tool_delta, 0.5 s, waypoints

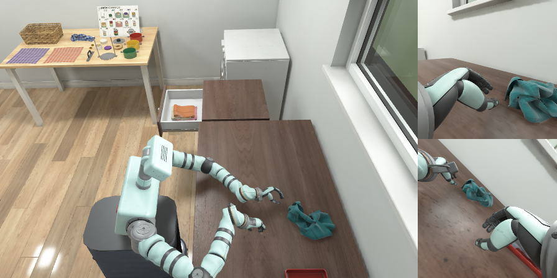R 175 1262 698, 10 99 9, 99 -10 2, 26, tips 12 20 104, 18 59 105, 3 59 105. L 331 1322 897, 74 56 -36, -56 23 -80, 20, tips 13 -23 104, 18 -56 105, 4 -56 105. Base. Camera 2169, -2 70 72, 100 3 0

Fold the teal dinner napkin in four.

R500500500500500500499t500499500i500500500m500501501 L507485560500512483501t500500500i500500500m500500500 B500500500
